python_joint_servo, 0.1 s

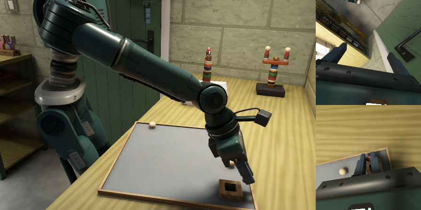R joints 94 81 -121 80 -98 35 25, 482 -596 59, 48 -15 -87, -31 -95 0, 14. L joints -5 111 21 122 116 -91 37, 330 350 305, 0 0 -100, 0 100 0, 110. Torso joints 455. Base. Camera 220 -1041 436, 11 91 -40, 99 -12 1
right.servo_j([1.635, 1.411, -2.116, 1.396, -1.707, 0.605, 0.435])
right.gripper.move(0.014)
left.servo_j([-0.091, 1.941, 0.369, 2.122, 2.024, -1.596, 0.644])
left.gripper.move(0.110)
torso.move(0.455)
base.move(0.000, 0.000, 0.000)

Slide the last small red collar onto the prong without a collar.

right.servo_j([1.689, 1.439, -2.073, 1.561, -1.860, 0.727, 0.605])
right.gripper.move(0.000)
